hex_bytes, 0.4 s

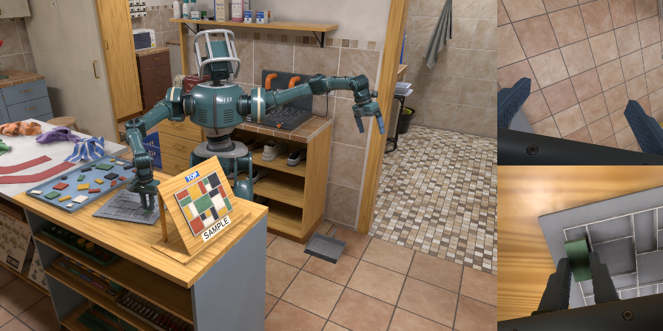R -415 839 1340, 0 100 1, -97 0 25, 23. L 520 573 1515, 34 93 -14, 43 -28 -86, 110. Base. Camera 1756, 0 44 90, 100 0 0

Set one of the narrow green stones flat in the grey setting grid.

80B7EC8077FB8057F1D55800800800800800800000800800800
